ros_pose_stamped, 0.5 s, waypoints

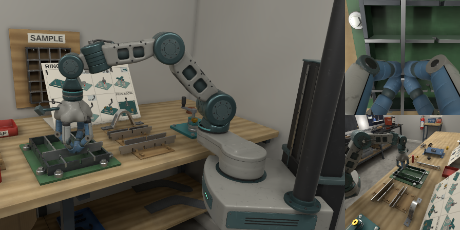R 591 -45 60, 1 -1 -100, -15 -99 0, 5, tips 0 -12 156, 13 0 156, 0 12 156, -12 0 156. Base. Camera 314 793 440, -3 -96 -29, -100 2 6
pose: {position: {x: 0.5915, y: -0.0449, z: 0.0600}, orientation: {x: 0.997, y: -0.074, z: 0.005, w: 0.002}}
gripper: {position: 0.0053}
thumb: {thumb_x: 0.0000, thumb_y: -0.0118, thumb_z: 0.1560}
index: {index_x: 0.0126, index_y: 0.0000, index_z: 0.1562}
middle: {middle_x: 0.0000, middle_y: 0.0125, middle_z: 0.1559}
ring: {ring_x: -0.0121, ring_y: 0.0000, ring_z: 0.1558}
base: {forward: 0.0000, left: 0.0000, turn_left: 0.000}

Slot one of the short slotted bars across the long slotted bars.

pose: {position: {x: 0.5906, y: -0.0447, z: 0.0477}, orientation: {x: 0.997, y: -0.074, z: 0.005, w: 0.002}}
gripper: {position: 0.0000}
thumb: {thumb_x: 0.0000, thumb_y: 0.0089, thumb_z: 0.1423}
index: {index_x: -0.0202, index_y: 0.0000, index_z: 0.1316}
middle: {middle_x: 0.0010, middle_y: -0.0185, middle_z: 0.1319}
ring: {ring_x: 0.0187, ring_y: 0.0000, ring_z: 0.1324}
base: {forward: 0.0002, left: 0.0000, turn_left: 0.000}
